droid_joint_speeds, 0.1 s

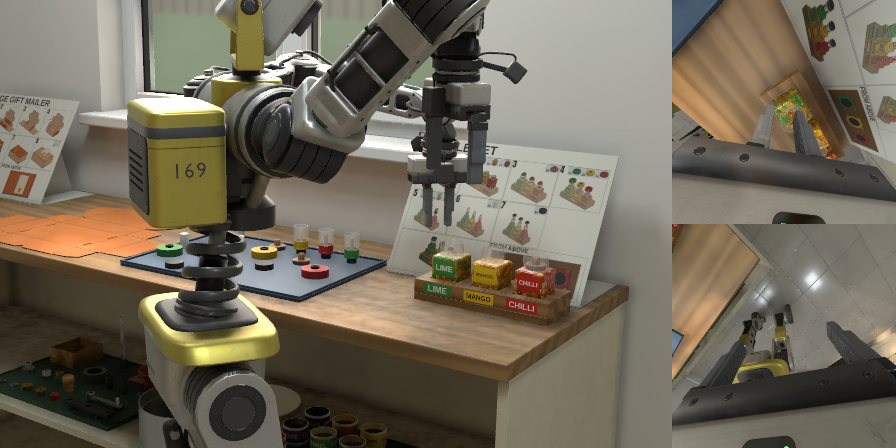R joints -18 130 48 131 -47 81 -119, 279 -197 1180, 0 0 -100, 0 -100 0, 110. L joints 97 46 -105 93 -85 80 -57, 483 232 998, 0 0 -100, 98 -22 0, 26. Torso joints 477. Base. Camera -405 -1454 1427, 37 90 -23, 93 -37 1

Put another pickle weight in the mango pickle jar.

[0.00, 0.00, 0.00, 0.00, 0.00, 0.00, 0.00, 0.00, -0.03, 0.87, -0.07, 0.48, -0.16, -0.01, -0.02, 0.76, 0.000, 0.000, 0.000, 0.00]
